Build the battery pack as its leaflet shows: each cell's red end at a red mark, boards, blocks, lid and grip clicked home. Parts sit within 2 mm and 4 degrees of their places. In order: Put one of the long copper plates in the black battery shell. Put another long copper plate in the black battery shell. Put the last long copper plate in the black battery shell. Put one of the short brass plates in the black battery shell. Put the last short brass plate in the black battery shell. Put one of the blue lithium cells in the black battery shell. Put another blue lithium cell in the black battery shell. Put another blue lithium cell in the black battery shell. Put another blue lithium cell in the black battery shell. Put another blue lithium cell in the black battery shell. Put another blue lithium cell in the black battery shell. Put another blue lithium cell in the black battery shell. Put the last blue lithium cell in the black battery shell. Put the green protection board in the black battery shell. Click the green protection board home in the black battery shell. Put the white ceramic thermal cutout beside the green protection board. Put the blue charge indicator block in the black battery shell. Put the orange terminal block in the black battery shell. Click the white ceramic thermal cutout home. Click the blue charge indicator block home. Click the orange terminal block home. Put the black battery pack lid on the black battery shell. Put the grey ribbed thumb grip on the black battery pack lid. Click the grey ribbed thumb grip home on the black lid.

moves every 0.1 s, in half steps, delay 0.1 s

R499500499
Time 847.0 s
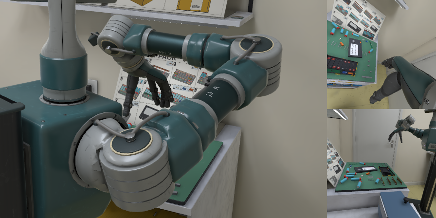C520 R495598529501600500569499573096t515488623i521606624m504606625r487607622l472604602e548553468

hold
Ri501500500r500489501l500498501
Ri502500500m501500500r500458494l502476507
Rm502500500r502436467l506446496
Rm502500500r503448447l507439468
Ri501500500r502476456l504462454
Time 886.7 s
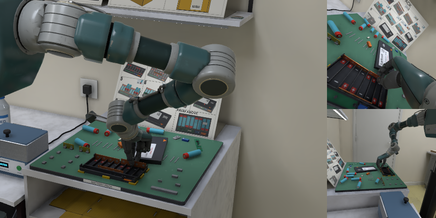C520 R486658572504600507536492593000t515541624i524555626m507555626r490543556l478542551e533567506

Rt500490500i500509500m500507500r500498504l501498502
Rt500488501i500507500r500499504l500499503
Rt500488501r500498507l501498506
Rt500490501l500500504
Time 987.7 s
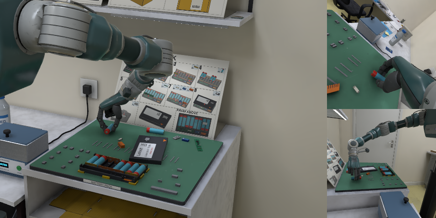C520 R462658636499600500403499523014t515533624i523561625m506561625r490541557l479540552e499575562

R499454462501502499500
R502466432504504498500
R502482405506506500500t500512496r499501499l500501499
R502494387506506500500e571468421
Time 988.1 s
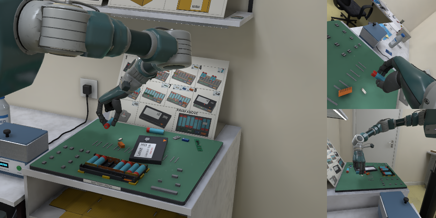C520 R463649626501600503403500525014t515533624i523561625m506561625r490542557l478541552e511567555

R502500378506508500500e562464422
R502500375505508497500e555468418
R500500377505506497500e547472418
R502498381506506500500e538474419
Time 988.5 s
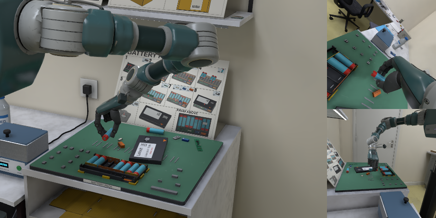C520 R464649599502600508405500531014t515533624i523561625m506561625r490542556l478542551e526559537

R501500391504506498500e532486416
R500500404504506498500e524498419
R499504424503504500500e518502432
R499506448501504499500e510504453
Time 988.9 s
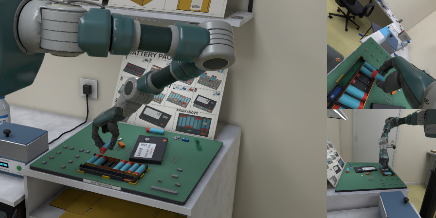C520 R465649577503599512406498535014t515533624i523561625m506561625r490542556l478542551e533556519

R498512466e504508471
R496514483e502512483
R497514492500500500500e501514487
R497510497e500512492
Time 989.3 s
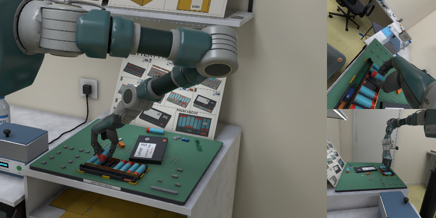C520 R466652571504599512407499536014t515533624i523561625m506561625r490542556l478542551e534557512

R496504499e500508494
hold
hold
hold
hold
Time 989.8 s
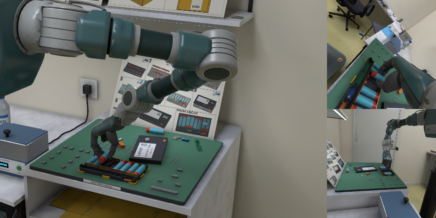C520 R466653571504599512407499537014t515533624i523561625m506561625r490542556l478542551e534559511

hold
R499506499501498501500
R499510499
R497510497
R497508497
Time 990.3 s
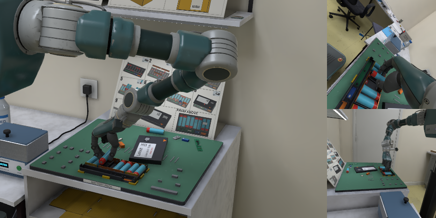C520 R466654571503599513407498536014t515533624i523561625m506561625r490542556l478542551e534560511

R496506496
R496502496
R496500496497500503500
R497500497495500503500
